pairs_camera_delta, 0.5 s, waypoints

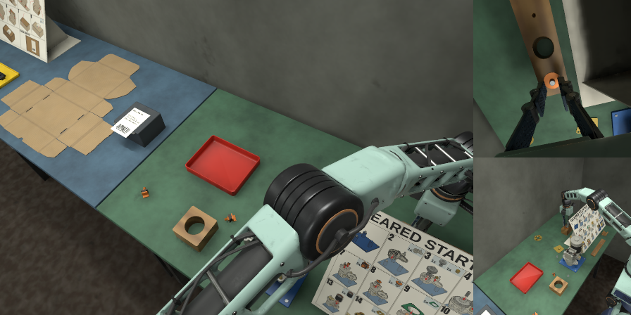R 421 169 799, 9 61 79, -58 68 -45, 26. Base. Camera 1719, -10 -61 -79

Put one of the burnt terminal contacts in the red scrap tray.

position x=-125 y=-122 z=-6 rotation rx=-0.1 ry=-0.1 rz=+0.1 grip=+6 | base forward=+0 left=+0 turn_left=+0.0
